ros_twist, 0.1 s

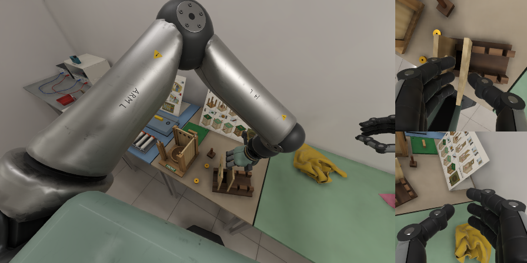R 561 -380 411, 52 62 -58, 85 -39 35, 17, tips 0 -18 145, 23 16 146, 0 16 146, -23 16 146. L 447 -33 204, 18 22 -96, 25 -95 -17, 17, tips 0 18 145, 23 -17 147, 0 -17 146, -23 -16 147. Base. Head 20 48. Camera 128 23 729, 63 23 -75, 34 -94 0

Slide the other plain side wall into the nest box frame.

right_twist: {linear: {x: 0.000, y: 0.000, z: 0.000}, angular: {x: 0.00, y: 0.00, z: 0.00}}
right_gripper: {position: 0.017}
right_thumb: {thumb_x: 0.000, thumb_y: 0.000, thumb_z: 0.000}
right_index: {index_x: 0.000, index_y: 0.000, index_z: 0.000}
right_middle: {middle_x: 0.000, middle_y: 0.000, middle_z: 0.000}
right_ring: {ring_x: 0.000, ring_y: 0.000, ring_z: 0.000}
left_twist: {linear: {x: -0.004, y: -0.005, z: -0.032}, angular: {x: 0.00, y: 0.00, z: 0.00}}
left_gripper: {position: 0.017}
left_thumb: {thumb_x: 0.000, thumb_y: 0.000, thumb_z: 0.000}
left_index: {index_x: 0.000, index_y: 0.000, index_z: 0.000}
left_middle: {middle_x: 0.000, middle_y: 0.000, middle_z: 0.000}
left_ring: {ring_x: 0.000, ring_y: 0.000, ring_z: 0.000}
cmd_vel: {linear: {x: 0.000, y: 0.000}, angular: {z: 0.00}}
head: {pan: 0.00, tilt: 0.00}
